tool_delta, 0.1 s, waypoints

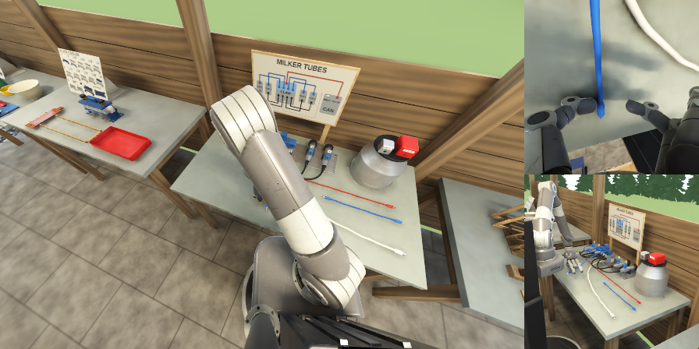R 49 845 389, 28 95 -11, 88 -30 -35, 45, tips 0 -35 158, 30 125 157, 0 33 160, -30 125 157. Base. Head 2 56. Camera 863, 0 83 56, 100 0 0

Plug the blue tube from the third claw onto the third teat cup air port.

R499496500505506498480t500510500i500499501m500489500r500499500 B500500500 E501496
